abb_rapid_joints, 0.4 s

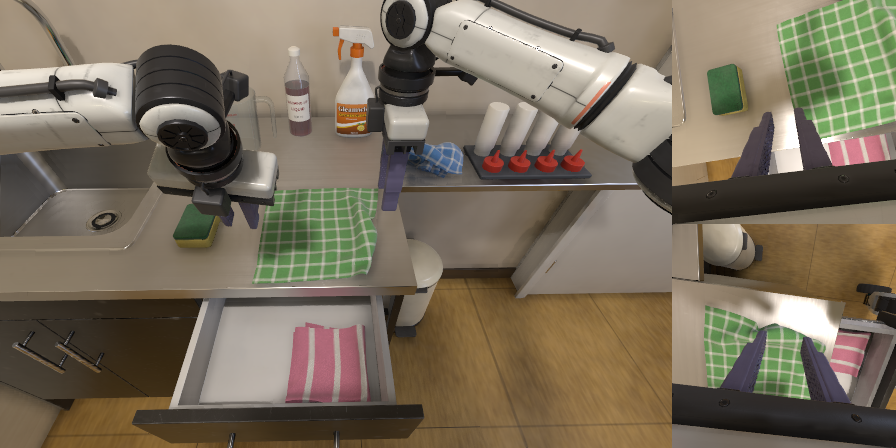R joints 91 15 -79 67 85 -101 -39, 558 -88 1031, 1 0 -100, -100 0 -1, 46. L joints 99 37 -94 115 73 -90 -105, 496 150 1030, 40 11 -91, -3 -99 -13, 28. Torso joints 403. Base. Head 0 46. Camera 151 0 1373, 70 0 -72, 0 -100 0
T_ROB_R: MoveAbsJ [90.6,15.3,-78.5,66.6,85.4,-100.6,-39.4], vmax, fine, tool0;
T_ROB_R: g_MoveTo 46.2;
T_ROB_L: MoveAbsJ [99.4,36.8,-93.5,114.6,73.1,-89.8,-105.5], vmax, fine, tool0;
T_ROB_L: g_MoveTo 28.0;
Set_torso [402.6];
Set_base [0.0,0.0,0.0];
Set_head [0.0,45.9];

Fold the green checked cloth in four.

T_ROB_R: MoveAbsJ [90.7,15.0,-78.4,65.8,85.5,-100.8,-39.9], vmax, fine, tool0;
T_ROB_L: MoveAbsJ [98.6,35.8,-90.1,106.8,79.4,-91.2,-97.8], vmax, fine, tool0;
T_ROB_L: g_MoveTo 31.0;
Set_base [0.2,0.0,0.0];
Set_head [0.0,45.8];
